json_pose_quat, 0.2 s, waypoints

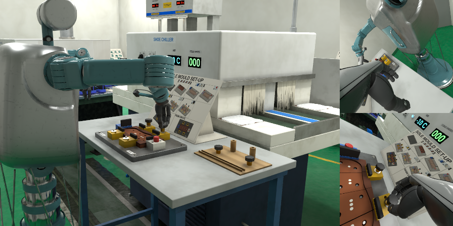R 480 -161 85, -1 -1 -100, 82 57 -1, 23, tips 14 28 124, 24 67 125, 6 66 125. L 315 321 152, 0 0 -100, 18 98 0, 64, tips 15 -7 124, 21 -87 126, 4 -86 125. Base. Camera -230 -1279 442, 54 81 -23, 83 -55 1
{"right": {"position": [0.480, -0.161, 0.085], "rotation": [0.001, -0.464, -0.886, 0.004], "gripper": 0.023, "thumb": [0.014, 0.028, 0.124], "index": [0.024, 0.067, 0.125], "middle": [0.006, 0.066, 0.125]}, "left": {"position": [0.315, 0.321, 0.152], "rotation": [0.002, -0.088, -0.996, 0.001], "gripper": 0.064, "thumb": [0.015, -0.007, 0.124], "index": [0.021, -0.087, 0.126], "middle": [0.004, -0.086, 0.125]}, "base": [0.000, 0.000, 0.000]}

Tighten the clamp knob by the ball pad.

{"right": {"position": [0.479, -0.161, 0.085], "rotation": [0.002, -0.642, -0.767, 0.004], "gripper": 0.008, "thumb": [0.019, 0.046, 0.118], "index": [0.022, 0.057, 0.122], "middle": [0.006, 0.057, 0.121]}, "left": {"position": [0.315, 0.321, 0.153], "gripper": 0.065}}
